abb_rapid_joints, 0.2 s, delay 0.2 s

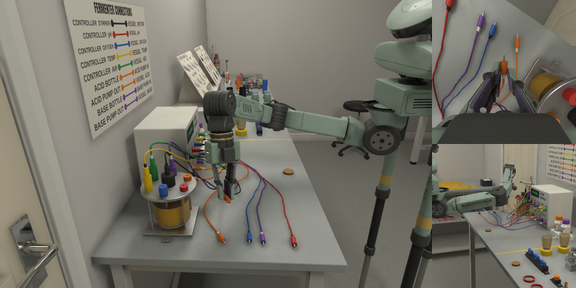R joints 15 97 -71 79 99 -102 -50, 741 273 101, -4 17 -99, 89 46 4, 13. Torso joints 597. Base. Camera 692 969 528, 9 -92 -37, -100 -8 -4
MoveAbsJ [15.2,96.8,-71.0,79.2,99.3,-101.9,-50.0], vmax, fine, tool0;
g_MoveTo 12.9;
Set_torso [596.8];
Set_base [0.0,0.0,0.0];

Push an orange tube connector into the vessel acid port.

MoveAbsJ [17.6,102.0,-70.9,90.2,89.3,-99.4,-68.5], vmax, fine, tool0;
g_MoveTo 0.0;
Set_torso [594.2];
Set_base [-0.1,-0.1,0.0];
